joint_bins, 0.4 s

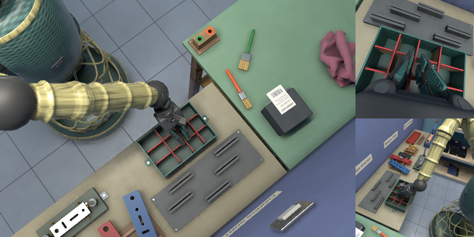R joints 139 -6 40 115 84 43 125, 691 104 61, 58 -10 -81, -18 -98 -1, 17. Torso joints 583. Camera 813 -39 1343, -13 14 -98, 75 67 -1

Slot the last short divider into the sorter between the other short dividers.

132 131 131 128 134 129 121 39 128
